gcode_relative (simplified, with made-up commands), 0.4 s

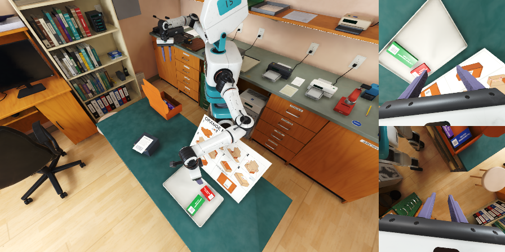R 439 -270 261, 0 0 -100, 100 0 0, 40. L 223 668 91, -20 -12 -97, 23 -97 7, 93. Base. Camera 259 1022 920, 1 -64 -77, -100 1 -2

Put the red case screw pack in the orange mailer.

T2 G91 G1 X-36.9 Y67.7 Z-16.8 A1.9 B2.0 C19.4 S92.7
